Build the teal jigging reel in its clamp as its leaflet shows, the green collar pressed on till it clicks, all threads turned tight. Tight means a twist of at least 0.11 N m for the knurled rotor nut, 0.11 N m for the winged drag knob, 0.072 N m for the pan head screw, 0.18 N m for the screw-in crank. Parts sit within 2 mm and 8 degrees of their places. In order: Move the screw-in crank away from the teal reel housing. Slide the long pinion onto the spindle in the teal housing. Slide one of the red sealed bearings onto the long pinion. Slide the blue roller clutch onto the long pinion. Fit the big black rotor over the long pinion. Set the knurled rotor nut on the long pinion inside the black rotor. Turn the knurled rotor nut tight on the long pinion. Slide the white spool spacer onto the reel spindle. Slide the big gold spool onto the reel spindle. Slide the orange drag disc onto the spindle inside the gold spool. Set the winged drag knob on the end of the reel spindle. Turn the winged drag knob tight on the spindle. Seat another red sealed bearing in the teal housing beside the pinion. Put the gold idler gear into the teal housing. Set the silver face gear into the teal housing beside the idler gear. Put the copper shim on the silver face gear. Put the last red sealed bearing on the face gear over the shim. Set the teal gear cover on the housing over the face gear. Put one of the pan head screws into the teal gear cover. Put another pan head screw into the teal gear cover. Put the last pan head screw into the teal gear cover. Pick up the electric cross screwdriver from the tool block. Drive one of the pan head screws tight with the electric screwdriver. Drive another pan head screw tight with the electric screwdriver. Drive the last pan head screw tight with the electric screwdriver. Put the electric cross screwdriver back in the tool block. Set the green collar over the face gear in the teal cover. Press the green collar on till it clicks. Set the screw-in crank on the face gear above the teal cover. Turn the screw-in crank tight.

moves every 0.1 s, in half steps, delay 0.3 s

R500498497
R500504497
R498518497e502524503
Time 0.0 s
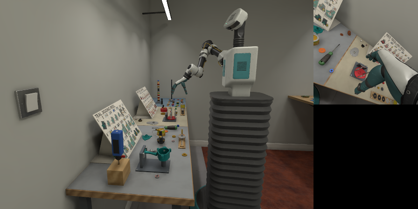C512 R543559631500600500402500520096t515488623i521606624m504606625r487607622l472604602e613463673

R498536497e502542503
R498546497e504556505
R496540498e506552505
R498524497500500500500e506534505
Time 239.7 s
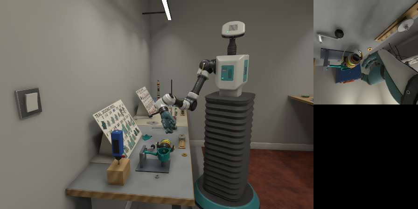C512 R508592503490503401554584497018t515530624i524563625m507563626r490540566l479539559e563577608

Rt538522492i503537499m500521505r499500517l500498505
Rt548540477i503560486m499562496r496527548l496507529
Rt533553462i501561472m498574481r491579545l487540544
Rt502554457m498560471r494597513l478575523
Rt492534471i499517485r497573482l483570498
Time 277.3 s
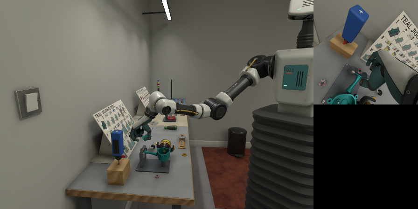C512 R475593460511599498402511514013t517527607i517567608m506543574r490540566l479539559e570557481

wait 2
R503496498
Rt500498504i499504506
Rt501488514i498515515
R503496500t501475517i498529515
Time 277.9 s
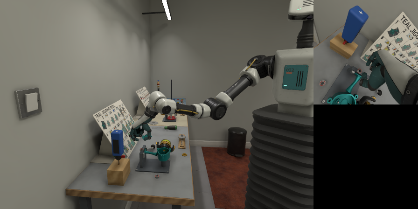C512 R475592461511599498402511514013t517527607i517567608m506543574r490540566l479539559e570557481

Rt498470511i499531507
Rt499474503
Rt498485499i501509499
hold
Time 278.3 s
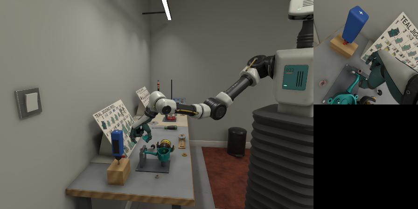C512 R475592460511599498402511514044t518508623i515592625m506543574r490540566l479539559e570557481

hold
Rt499501500i500498500
Rt499511501i499488502
Rt499514501i499486501
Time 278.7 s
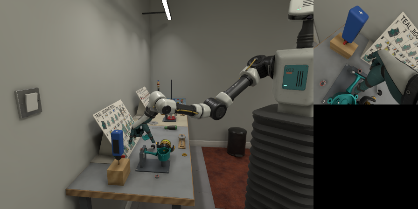C512 R475592460511599498402511514072t516488623i515606624m506543574r490540566l479539559e570557481

Rt500514501i500485501
Rt500512500i500488500
Rt500512500i500488500
Rt500512500i500488500
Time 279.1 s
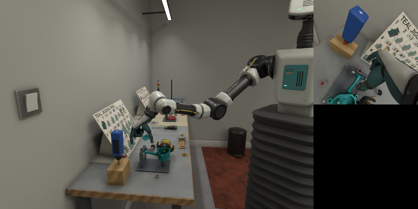C512 R475592460511599498402511514053t515500624i515593625m506543574r490540566l479539559e570557481

Rt500511500i500488500
Rt500509500i500489500
Rt500509500i500495500
Rt500499500
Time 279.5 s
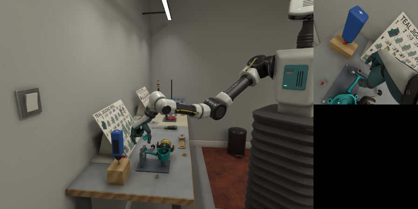C512 R475592460511599498402511514030t515515625i515577625m506543574r490540566l479539559e570557481

Rt501512497i502485496m500500499r500500499l500500499
Rt500501500i500498500m500500501r500500501l501500500
Rt501514497i501489497m500500499r500500499l500500499
Rt500498500i499504501m500500501r500500501l500500501
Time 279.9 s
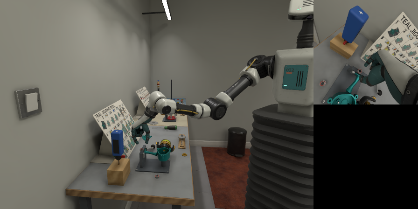C512 R475592460511599498402511514019t515522625i515569625m506543574r490540566l479539559e570557481

Rt499497501i499505501
Rt499494502
hold
hold
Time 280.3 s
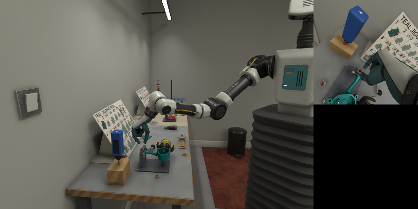C512 R475592460511599498402511514008t516530623i516562624m506543574r490540566l478539559e570557481

R503498500
R501506502
R501516502
R500522503
R500522503
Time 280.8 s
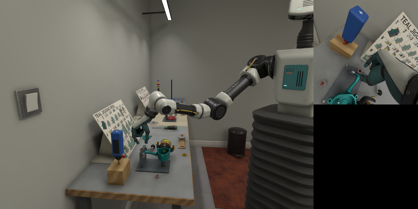C512 R475592460511599498402511514014t515526625i515567625m506543575r490540566l478539560e570557481

R501520502
R503516500
R503514500
R502512499
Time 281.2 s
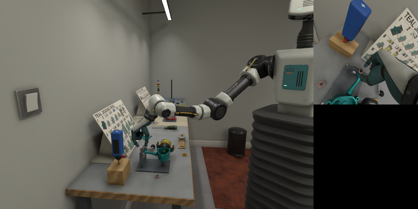C512 R474597461511599498402511514014t515526625i515567625m506543575r490540566l478539560e570557481

R502508499
R504504499
hold
hold
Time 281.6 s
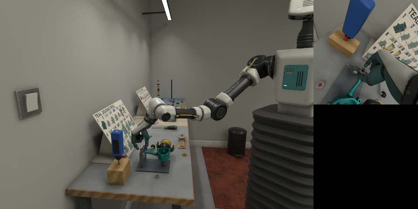C512 R474601461511599498402511514014t515526625i515567625m506543575r490540566l478539560e571558481

hold
Rt500507499i500496500
hold
Rt500506500i500496500
Rt500503500i500496500
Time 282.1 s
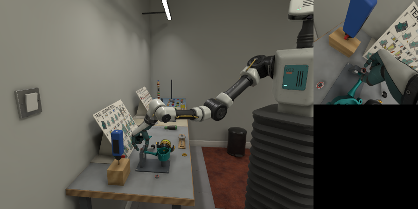C512 R474601461511599498402511514014t515526625i515567625m506543575r490540566l478539560e571558481

Rt501500500i500499500
Rt501504498i501495498m500500498r500500498l501500498
Rm500500497r500500497
Rt500506499i501495499m500500497r500500497l501500497
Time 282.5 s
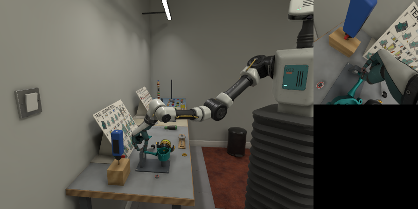C512 R474601461511599498402511514007t515532625i515563626m506543575r490540566l478539560e571558481

Rm500500497r500500497
Rm500500497r500500497l500500498
Rm500500497r500500497l500500498
R502494499
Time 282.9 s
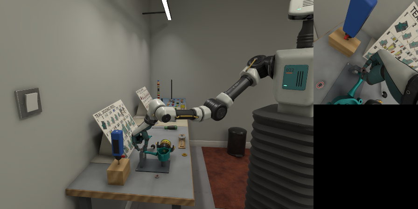C512 R474602461511599498402511514006t515532624i516562625m506544572r490540563l479539557e571558481

R502486499m500500497r500501498l500501498
R503474500501498502500
R507458500501492502500
R512450499500486500500
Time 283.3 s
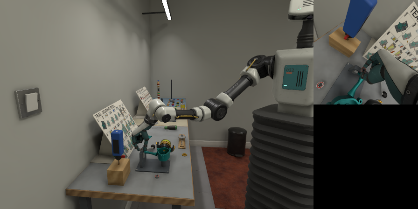C512 R474601461511599498402511514006t515533624i516563625m507544568r490540560l479539555e571558481

R520456497499476498500
R528472496500466497500
R535486496500460497500
R536492498499458498500
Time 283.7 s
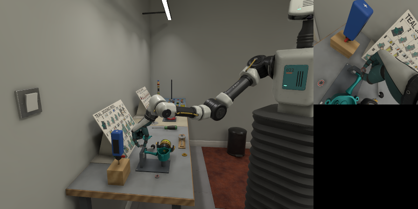C512 R475594461510599499401510507006t515533624i516563625m507544566r490541559l479540554e571558483

R539498498499458498500
R540502497500458500500
R540504497500460500500
R542506495502458499500
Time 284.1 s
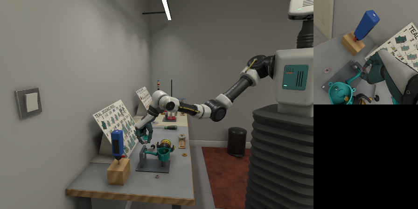C512 R482592460512599502403512480006t515533624i516563625m507544566r490541559l479540554e573563490

R542506495500458497500
R540506497499460498500
R543508497500460500500
R543506497500460500500
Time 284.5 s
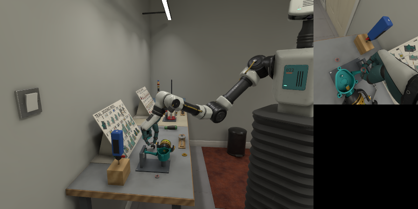C512 R489593460511599506412512454006t515533624i516563625m507544566r490541559l479540554e576566496

R545508496500458500500
R542506495498462501500
R529504498500474500500
hold
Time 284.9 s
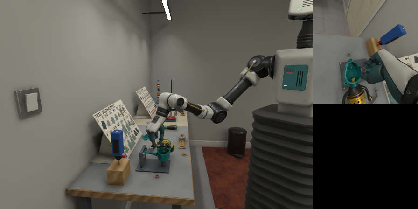C512 R497595459509599509428512431006t515533624i516563625m507544566r490541559l479540554e579568503

hold
hold
R503508500
R503518500
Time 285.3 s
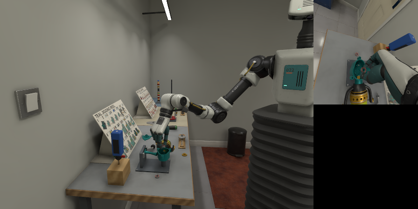C512 R501597459507599510440512421006t515533624i516563625m507544566r490541559l479540554e580569505

R506524501
R503522500
R503518500
R503514500
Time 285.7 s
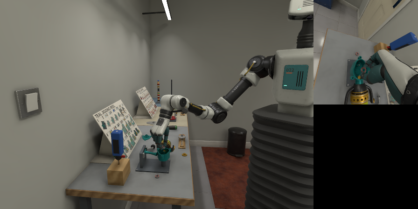C512 R501599459508599510439512421006t515533624i516563625m507544566r490541559l479540554e581570505

R503512500
R503510500
hold
R502502499
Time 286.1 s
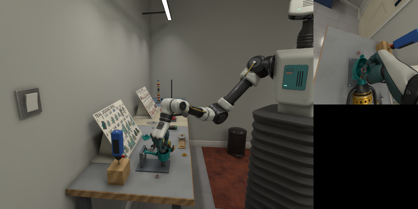C512 R502604459508599510439512421006t515533624i516563625m507544566r490541559l479540554e582571505

hold
R502500499
hold
Rr499501500
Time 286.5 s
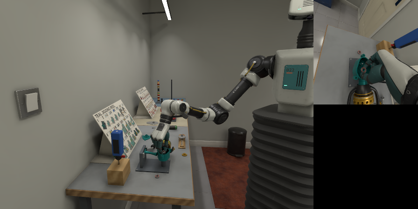C512 R502605459508599510439512421006t516532624i516562625m507544566r490541559l479540554e582571504

Rt500502499i500498499r500501500
Rt500499500i500501500r501500500
Rt500497500i500503500r500499500
hold
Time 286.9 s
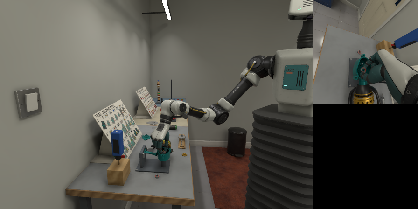C512 R502605459508599510439512421006t516532624i516562625m507544566r490541559l479540554e582571504

hold
hold
R502490499
R502482499i499503500
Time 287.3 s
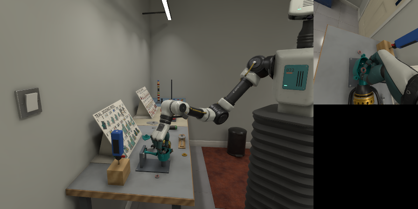C512 R502605459508599510439512421008t516530624i516563625m507544566r490540559l479540554e583571504

R502474499
R503472500t500499500m500500501r500500501l500500501
R503466500t499499500i500499500m500500504r500500502l500499502
R503458500m500500505r500499503l501498503
R502456499m500500505r500499503l501498503
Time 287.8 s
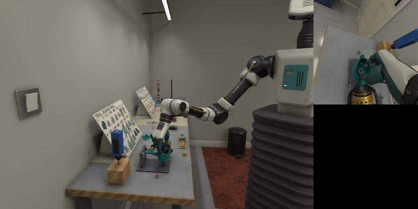C512 R502602459508599510439512421011t516529624i515566625m507544566r490540559l479540554e582570505

R502458499m500499503r500500502
R503470500m500500502r500500502l500500502
Rm499501502r500500502
hold
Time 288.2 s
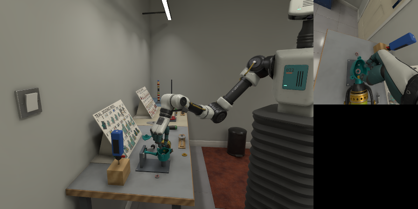C512 R501595459508599510439512421011t515529624i515565625m507543572r490539563l479538557e580568505

Rr500501502l500501501
hold
Rt501500500i499501501
Rt520505500i499515501m500498508r500500502
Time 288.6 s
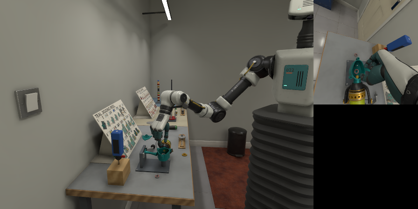C512 R501593459508599510439512421011t515529624i515565625m506544574r490540566l479539559e579568506

Rt542526490i501544495m498515537r499502524l500499509
Rt547545474i506562482m497563550r495536551l495512534
Rt528556460i509553476m496605518r493589538l485551542
Rt501550460i509532478m501586491r494594507l480579516
Rt488531475i506514488r497563479l486567490
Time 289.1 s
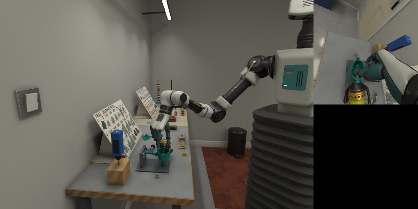C512 R501593459508599510439512421019t558552615i516609621m504563616r489545597l479539574e579568506

Rt495510491i503503497m502510491r500514491l494527487
Rt497500502i502494506m500492506l499507493
Rt494491511i502484514m500439519r502467517l502489508
Rt484486516i503480515m501399491r505418503l510449513
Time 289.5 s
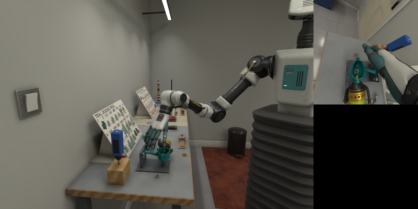C512 R501593459508599510439512421029t561600576i526641600m504648607r483639603l459618590e579568506

Rt477483513i502478514m501412448r507408460l518422485
Rt480487507i501486508m502458444r505441441l515438456
Rt488491504i500491504l512476457
Rt495497501
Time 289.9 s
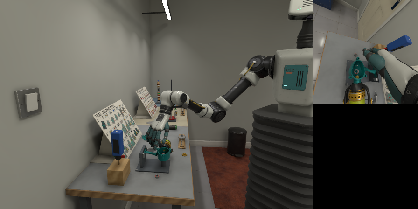C512 R501593459508599510439512421000t545586593i529619617m505546598r488552605l467561601e579568506

Rt499498500m500501495r500501494l501500494
R509498511502500499500r500502497l500501496
R527502545508500494500r500501497
R542508574514500489500m500500499
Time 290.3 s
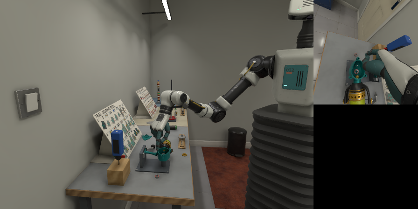C512 R501593459508599510439512421000t532579595i529610621m505540567r490536561l479537557e579568506

R541520569514500489500
R528528546510502493500
R516538521
R506536505502500499500
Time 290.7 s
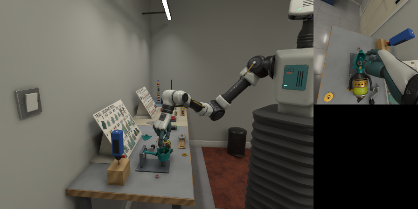C512 R507595471513598517440521423000t533578595i529610621m505540564r490537559l478538555e581567517

R503528498
R500516497
R502508499
R500504500
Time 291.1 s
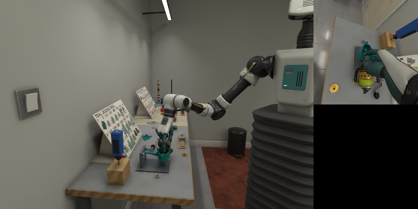C512 R509602473515597518440524423000t533578595i529610621m505540564r490537559l478538555e584569518

R498504501
R497504500
hold
hold
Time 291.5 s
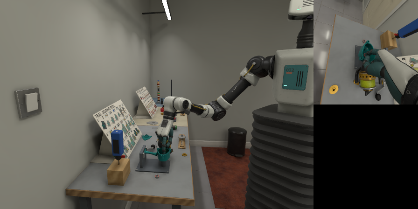C512 R509604473515597518440523423000t533578595i529610621m505540564r490537559l478538555e584569518

Ri498500500
hold
hold
R503500500i498500501
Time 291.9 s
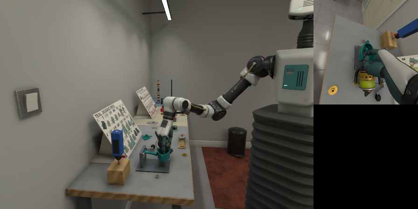C512 R508604473514597518440523423000t533578595i530609621m505540564r490537559l478538555e584569518

R506498501
R507498502i498501500
R508500501
Ri499501500
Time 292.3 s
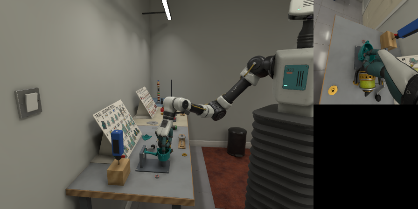C512 R509604473514597518440522423000t533578595i529609622m505540564r490537559l478538555e584569518

hold
R504500499
R504500499i500499500
hold
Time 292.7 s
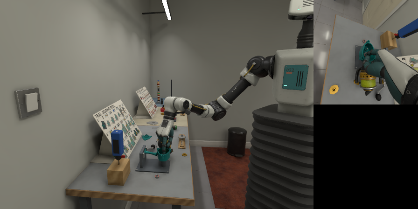C512 R509604474514597518440523423000t533578595i528611622m505540564r490537559l478538555e585569519

hold
R500498500502500499500i501500500
R497498500
R497500500i501499500
R499500498i501500500
